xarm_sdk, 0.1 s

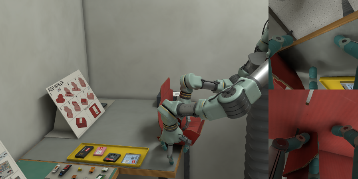R 531 -117 806, 23 8 -97, 20 97 13, 28, tips 0 -16 148, 40 23 147, 3 1 138. L 513 233 814, -3 -34 -94, 8 94 -34, 84, tips 0 51 147, 43 -25 146, -43 -25 147. Base. Camera 335 1650 1520, 22 -93 -28, -97 -22 -5
right.set_servo_cartesian([530.8, -117.0, 806.1, 172.5, 12.2, 167.0])
right.set_gripper_position(166)
right.move_thumb(0.0, -16.4, 148.1)
right.move_index(40.4, 23.1, 146.9)
right.move_middle(2.5, 0.8, 138.1)
left.set_servo_cartesian([512.8, 233.1, 814.3, -160.3, 0.1, 175.1])
left.set_gripper_position(505)
left.move_thumb(0.0, 50.7, 146.6)
left.move_index(43.1, -24.9, 146.5)
left.move_middle(-43.4, -25.1, 146.8)
base.move(0.0, 0.0, 0.0)

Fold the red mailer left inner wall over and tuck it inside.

right.set_servo_cartesian([531.6, -115.1, 796.1, 172.6, 13.0, 167.1])
right.set_gripper_position(226)
right.move_thumb(0.0, 5.1, 137.4)
right.move_index(45.4, 26.8, 148.8)
right.move_middle(11.6, -19.8, 121.4)
left.set_servo_cartesian([512.4, 212.3, 846.4, -159.8, 0.1, 175.1])
left.set_gripper_position(507)
left.move_thumb(0.0, 50.9, 146.9)
left.move_index(43.4, -25.1, 146.5)
left.move_middle(-43.7, -25.4, 146.8)
base.move(0.1, -0.1, 0.0)
